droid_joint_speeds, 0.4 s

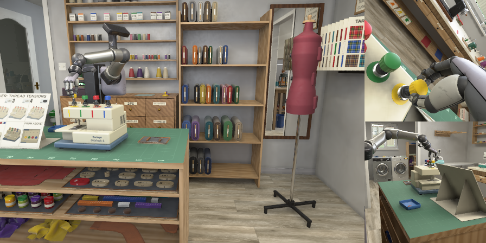R joints 127 36 -104 93 87 -52 -47, 74 -684 266, 0 0 -100, -7 -100 0, 22, tips 13 22 104, 20 57 105, 5 56 105, -8 36 49. Torso joints 792. Base. Camera 722 -1871 388, -7 98 -21, 100 8 0

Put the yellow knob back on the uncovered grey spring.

[0.00, 0.01, 0.03, 0.01, 0.02, 0.03, -0.02, 0.96, 0.006, 0.050, -0.024, -0.004, -0.027, -0.009, -0.001, -0.027, -0.013, 0.000, 0.001, -0.005, 0.000, 0.000, 0.000, 0.000]
